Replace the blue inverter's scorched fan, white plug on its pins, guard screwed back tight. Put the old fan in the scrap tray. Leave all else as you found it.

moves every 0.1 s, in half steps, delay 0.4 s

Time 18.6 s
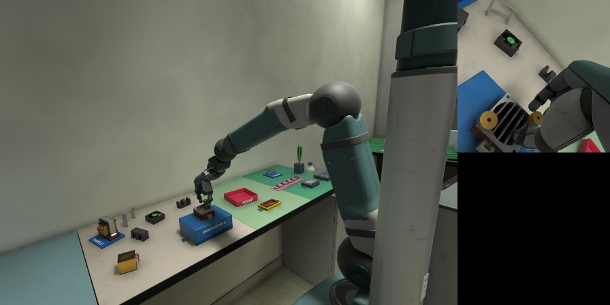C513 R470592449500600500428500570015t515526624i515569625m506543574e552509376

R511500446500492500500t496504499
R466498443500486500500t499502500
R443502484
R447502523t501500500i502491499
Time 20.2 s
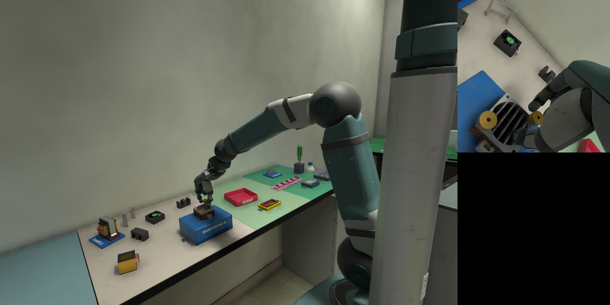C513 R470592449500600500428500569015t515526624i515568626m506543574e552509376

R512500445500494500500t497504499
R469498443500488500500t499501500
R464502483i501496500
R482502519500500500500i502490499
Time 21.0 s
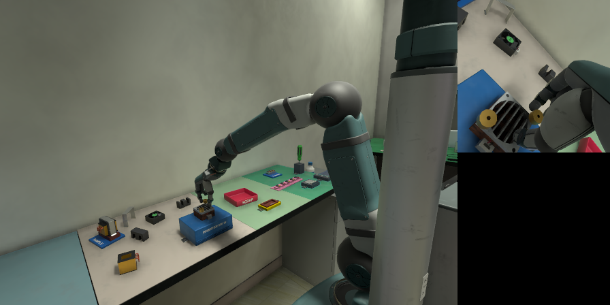C513 R473592449500600500429500570015t515526625i515569625m506543574e554508374

R502500501
hold
R497500500
R476500501500496500500
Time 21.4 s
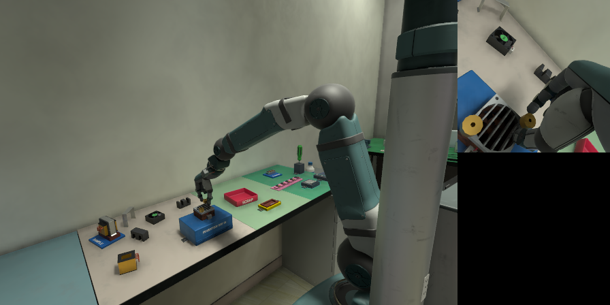C513 R473592452500600500430500571014t515526625i515567625m506543574e553508375

R461500504
R491500524500502500500
R533500538500510500500t500502499
R558500515502510501500
R555500478t492507499
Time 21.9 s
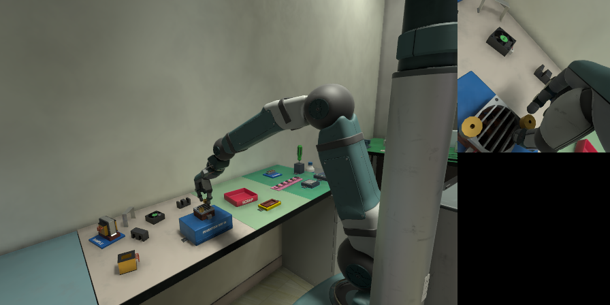C513 R470592453500600500429500570014t515526625i515567625m506543574e551509377

R513500446500494500500t494505499
R466498443500486500500t498501500
R440502484498488499500t499500500
R442502520498496499500i502491499
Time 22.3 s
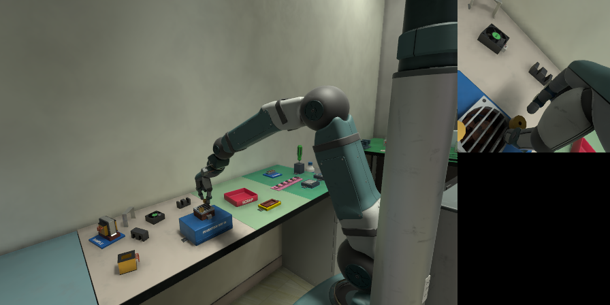C513 R476592456500600500433500574016t517525624i515567625m506543574e555508375

R486500551500506500500
R535500555500512500500i500499500
R560498516502510501500
R558500478t491503500
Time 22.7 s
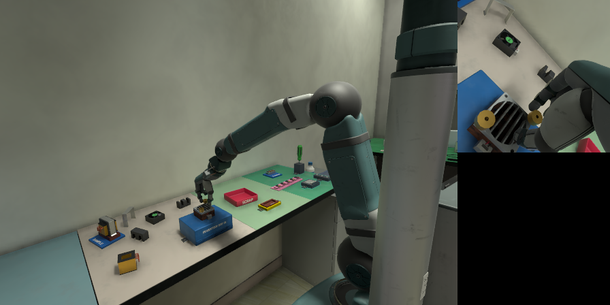C513 R470592450500600500428500570014t514527624i515569626m506543574e552509376

R517500449500494500500t490504499
R466500443500486500500t497501500
R439502483498488499500t498500500
R439502520498494499500i502491499
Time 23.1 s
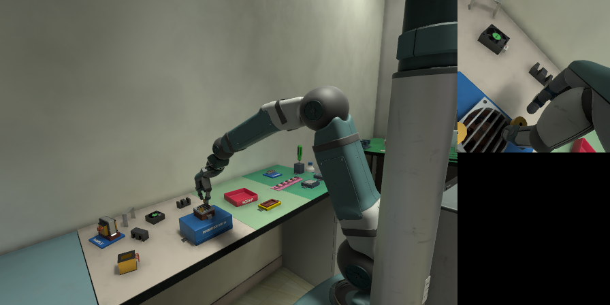C513 R476592456500600500433500574016t519524625i515567626m506543574e555508375

R485500550500506500500t501500500
R531502554500512500500i500499500
R537498515
R521500484500498500500t488505499
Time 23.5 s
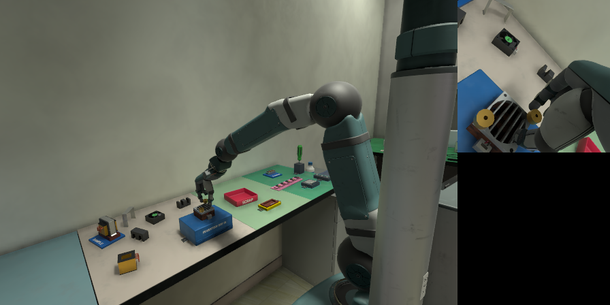C513 R470592450500600500428500570015t514526624i515569626m506543574e552509376

R508500475t487507499
R498500483t495503499
R495500493500498500500t499500500
hold
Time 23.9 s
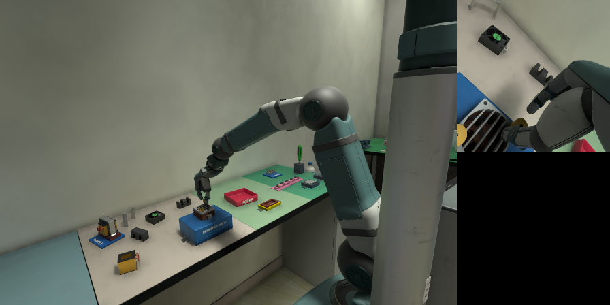C513 R473592455500600499432500573018t521522625i515567626m506543574e553509376

Rt502499501
Rt501499500
Rt501505500i500494500
Rt500506500
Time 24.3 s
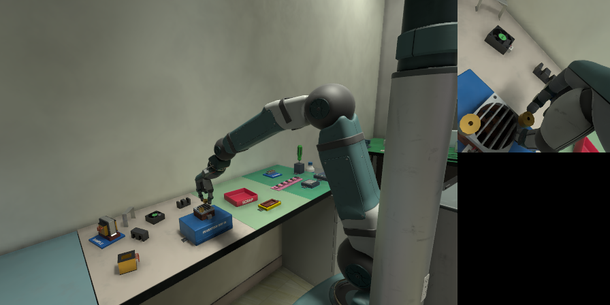C513 R473592453500600500430500572013t514527624i515567626m506543574e553508375

R500498500i500494500
Rt500505500i501493500
Rt500501499i500497499
Rt501505498i501494498m500500499
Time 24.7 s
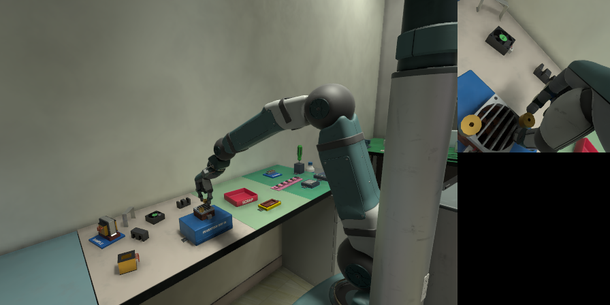C513 R473592453500600500430500572009t515529624i515563626m506543574e553508375

Rt501509497i501491496m500500497
Rt501511497i502489496
R501498498m500500497
Rm500500497
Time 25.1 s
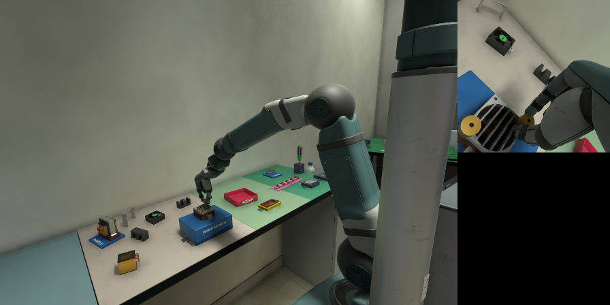C513 R473592453500600500430500572006t515531624i515561626m506543574e553508375

Rm500500497
R500498500501498498500m500500497
R498498499505490497500
R500498497509482492500m500500497
R498496496510478491500
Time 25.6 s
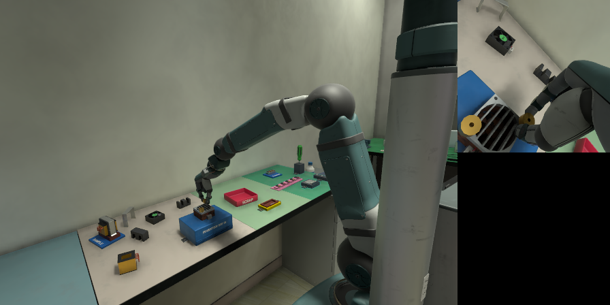C513 R473592453500600500430500572005t515532624i516560625m506544570e554508375

R498494496509482492500
R500490497m500500497
R500484500499504502500
R502478501492516506500
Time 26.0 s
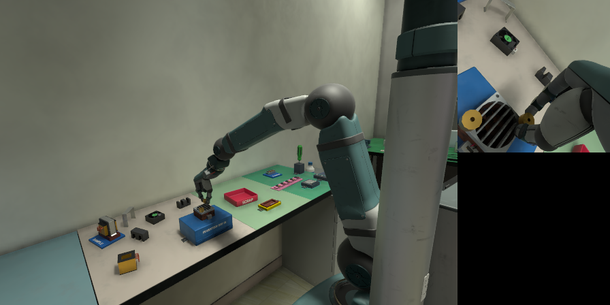C513 R473592453505600505423500564005t516532624i516561625m507544567e553508375

R503480503490522509500m500501498
R502488501492516506500
hold
R500500500
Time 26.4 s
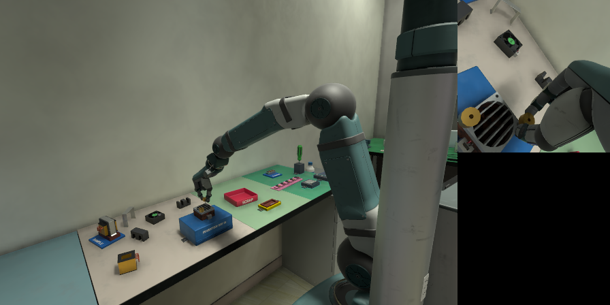C513 R473589452504600505424500565005t515532624i516560625m507544564e554508375

hold
R503500503
R513500513500504500500
R524504525500508500500
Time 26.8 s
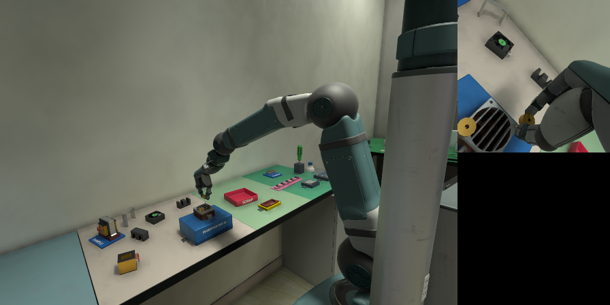C513 R473588452501600501428500570005t515532624i516560625m507545563e554508374

R528516531500508500500
R530528530500508500500
R519536518
R509538508
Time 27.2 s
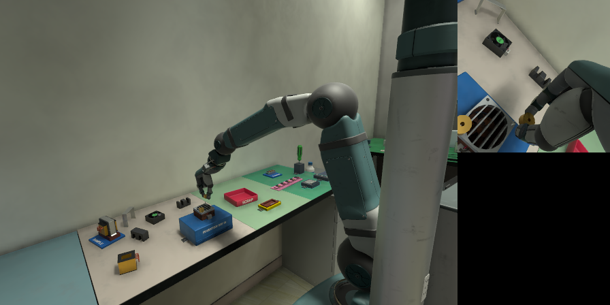C513 R475588455501600501430500572005t515532624i516560625m507545563e555508375

R503532503
R502526501502500501500
R500520500
R500516500500500500500
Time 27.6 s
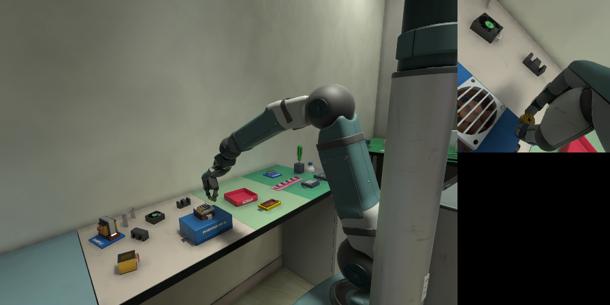C513 R479595459502600501433500574005t515532624i516560625m507545563e554509377

R500512500
R500508500
hold
R500500500
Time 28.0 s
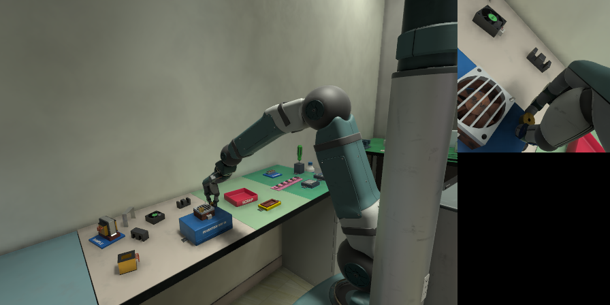C513 R479599459501600502433500574005t515532624i516560625m507545563e553509379

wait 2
Rt500505499i500495499
Rt500499500i500499500
Rt500498500i500502500
Rt500496500i500504500
Rt500496500i500505500
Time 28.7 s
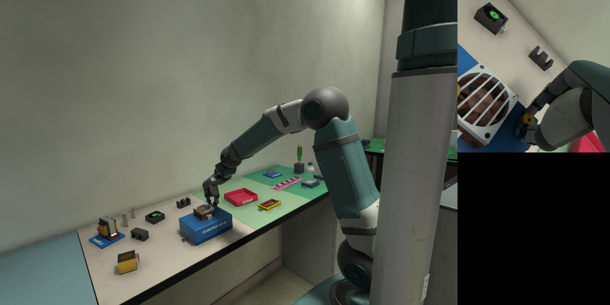C513 R479600459501600501433500574005t515532624i516560625m507545563e552509379

hold
Rt500499500
hold
hold
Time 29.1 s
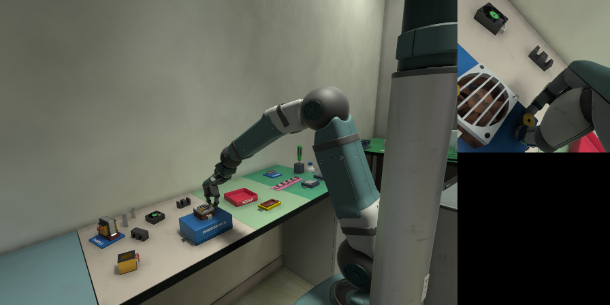C513 R479600459501600501433500574010t515529624i516563625m507545563e552509379

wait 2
R500496500
R500492500
R500488500m500499503
R500486500t500499500i500501500m500499506
R500484500
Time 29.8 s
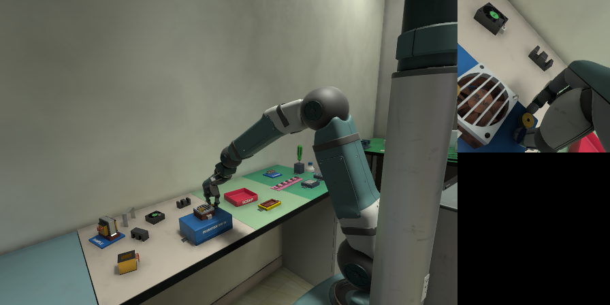C513 R479600459501600501433500574013t515527624i515566626m507545563e552509379

R500478497m500500504
R498472493
R494462482500498500500m500500502
R490454468500494500500m500500502
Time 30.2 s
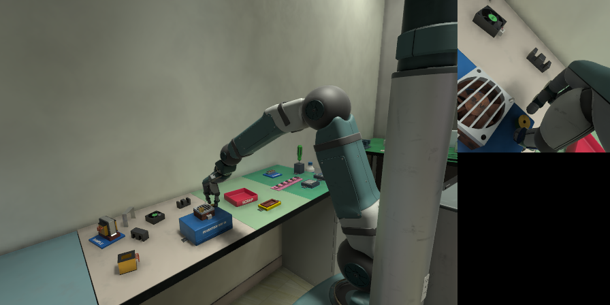C513 R479597459501600501433500574013t515527624i516567626m507544567e553509378

R484458453500492500500
R479472438499490502500m500500502
R475490433497488500500m500500502
R477500434497488500500
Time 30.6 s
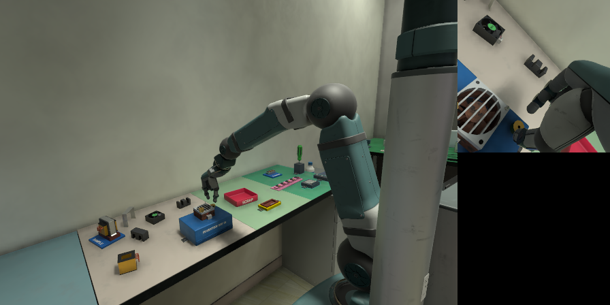C513 R478590456501600501432500573014t515526624i516567626m507544570e556508374

R479504444499490502500m499500502
R484508453499492502500m499500502
R487512469
R493518484
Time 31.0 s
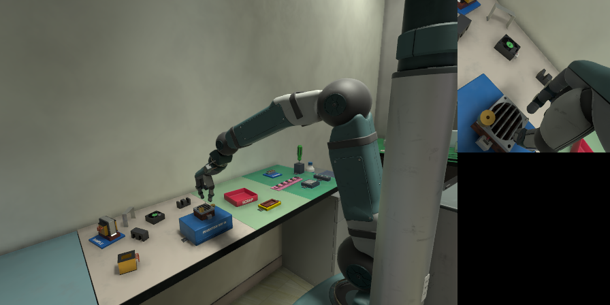C513 R474586443501600501426500567014t515526624i516567626m507544572e559506369

R497522495m500500501
R498520499
R498512499
R500506500
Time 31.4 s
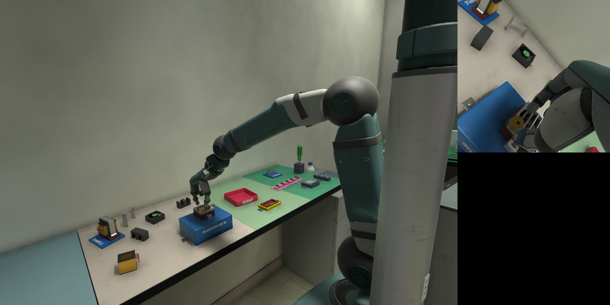C513 R471589436500600500424500564014t515526624i516567626m506543574e560506367

R500504500
hold
hold
hold
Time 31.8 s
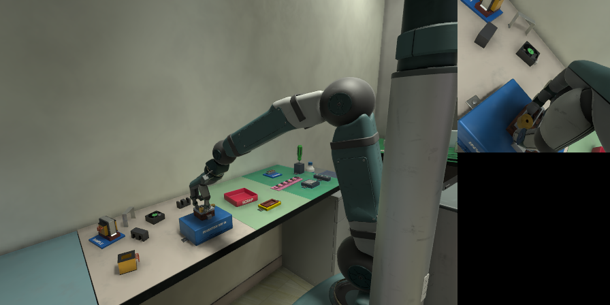C513 R471592436500600500424500564014t515526624i516567626m506543574e559506368

R477498496500496500500
R460498498500492500500
R485500521501500498500
R530500543500512500500
R556500520t498506499
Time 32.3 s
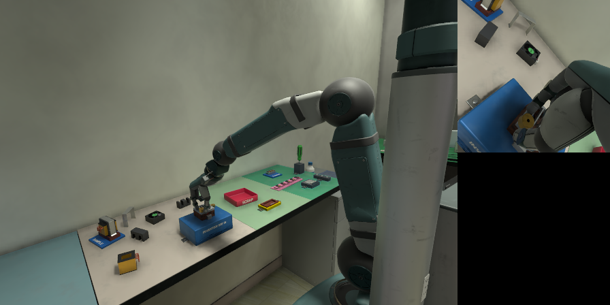C513 R471592436500600500423500564014t515526624i516567626m506543574e558506368

R555502481t494509499
R516500446500492500500
R474498444500486500500t499501500
R444502480498488499500t500499500i501495499
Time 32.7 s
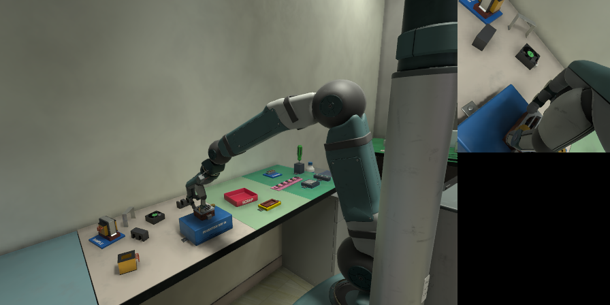C513 R471592440500600500425500566020t518520625i516567626m506543574e558506369

R443502518i501491498
R482500553500506500500i500497499
R528500557500514500500i500499500
R559498520502512501500
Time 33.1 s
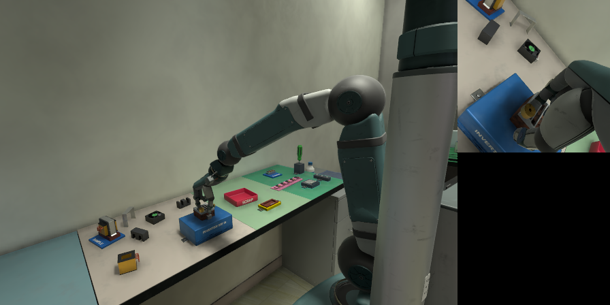C513 R472592432500600500422500562015t515527624i515572626m506543574e560506367

R557500482t492508499
R517500449500492500500t496504499
R470500442500486500500t499501500
R443502478498488499500
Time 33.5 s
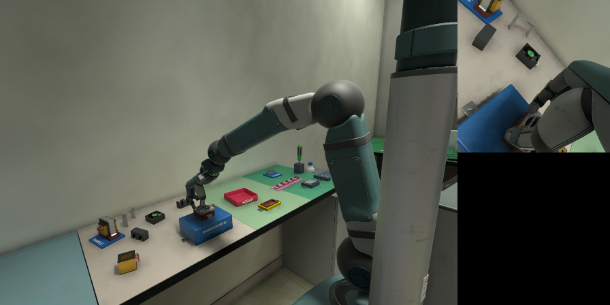C513 R471592440500600500425501566020t521520625i515567625m506543574e558506369

R443502518498496499500i501491499
R482500553500506500500i500497500
R528502557500514500500i500499500
R557498519502512501500i500501500
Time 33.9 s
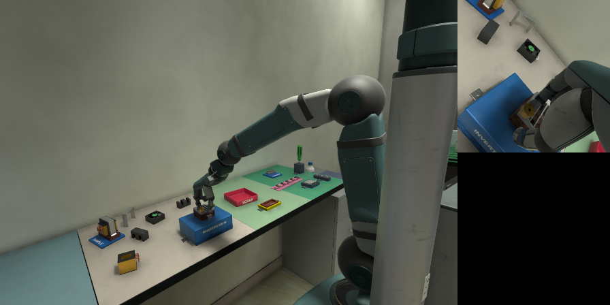C513 R472592432500600500422500562016t515526624i515571626m506543574e559506367

R557500482502504501500t492508499
R518500447500492500500t497505499
R473498441500486500500t499501500
R444502480498488499500
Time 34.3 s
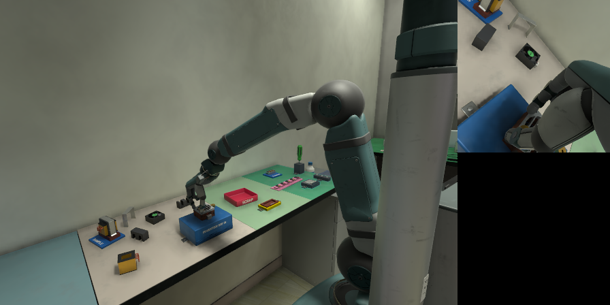C513 R471592440500600500425501566020t521520625i515567626m506543574e558506369

R443502518i501490499
R481500552500506500500i500496500
R528500557500514500500i500499500
R557498522502512501500
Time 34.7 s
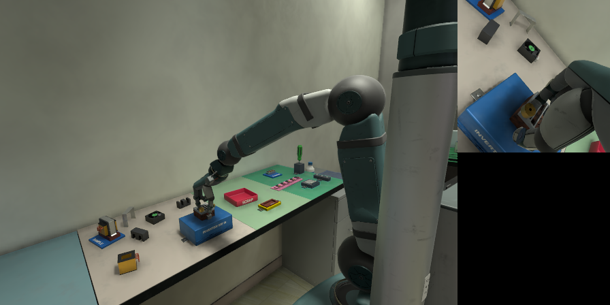C513 R472592432500600500422500562016t515526624i515572626m506543574e560506367

R557500482502504501500t492508499
R516500446500492500500
R472498440500486500500
R444502480498488499500t500500499
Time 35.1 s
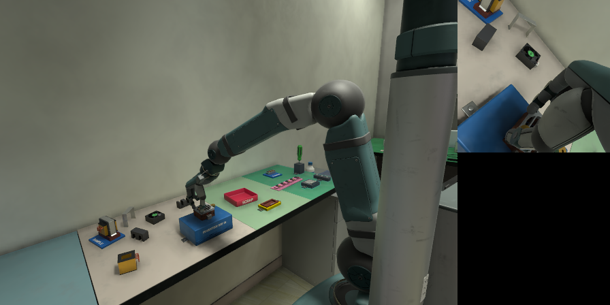C513 R471592440501600500425501566020t520520626i515567626m506543574e558506369

R443502518500496500500i501491499
R482500553500506500500
R528502557500514500500i500499499
R556498520500512500500t496503500
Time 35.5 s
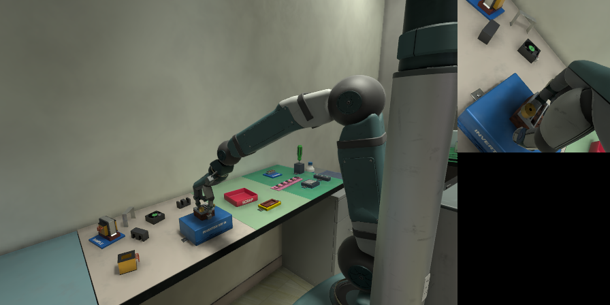C513 R472592432500600500422500562016t515527625i515572626m506543574e560506367

R557500482502504501500i500501500
R518500447502492501500t497504500
R473498441500486500500t499501500
R443502478498488499500i501496500
